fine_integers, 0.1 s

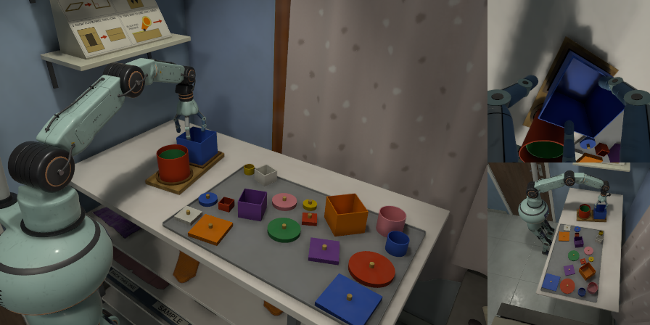R 666 151 133, 1 -2 -100, 16 -99 2, 103, tips 0 -61 147, 51 30 147, -51 30 147. Base. Camera -371 -966 862, 67 54 -51, 62 -79 -2
66630,15060,13319,31109,2506,94,10318,0,-6094,14690,5066,3014,14686,-5059,3014,14689,0,0,0

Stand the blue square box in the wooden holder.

66649,14962,13319,31111,2502,57,8473,0,-4794,14690,3866,2114,14686,-3858,2114,14689,-16,-7,-1
